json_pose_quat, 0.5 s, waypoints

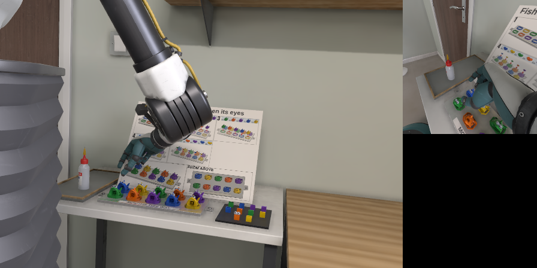R 429 -271 86, 0 56 -83, 98 17 11, 28, tips 15 17 125, 15 77 126, 7 44 74, -10 40 66, -21 39 59. Base. Camera -623 -263 336, 97 -21 -13, -21 -98 6
{"arm": {"position": [0.429, -0.271, 0.086], "rotation": [0.187, -0.601, -0.743, -0.228], "gripper": 0.028, "thumb": [0.015, 0.017, 0.125], "index": [0.015, 0.077, 0.126], "middle": [0.007, 0.044, 0.074], "ring": [-0.010, 0.040, 0.066], "little": [-0.021, 0.039, 0.059]}, "base": [0.000, 0.000, 0.000]}

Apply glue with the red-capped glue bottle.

{"arm": {"position": [0.472, -0.191, 0.093], "rotation": [0.286, -0.697, -0.543, -0.370], "index": [0.014, 0.077, 0.126], "ring": [-0.010, 0.040, 0.065], "little": [-0.021, 0.039, 0.060]}}
